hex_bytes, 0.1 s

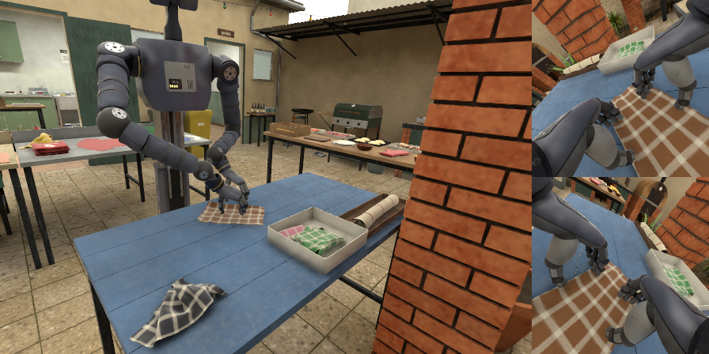R -117 483 987, -1 99 16, 96 -3 27, 57, tips 15 11 124, 21 82 126, 4 83 125, -13 83 122, -28 86 109. L -117 483 1092, -1 99 -16, -97 4 25, 57, tips 15 -11 124, 21 -83 125, 4 -83 125, -13 -83 122, -28 -85 109. Base. Camera 529, 1 32 95, 100 -4 0

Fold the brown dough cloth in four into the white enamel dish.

8057FA8477FA7F382566B8008008008008008008008008008008008008008008007F17F88467F97FF836676800800800800800800800800800800800800800800800800800800
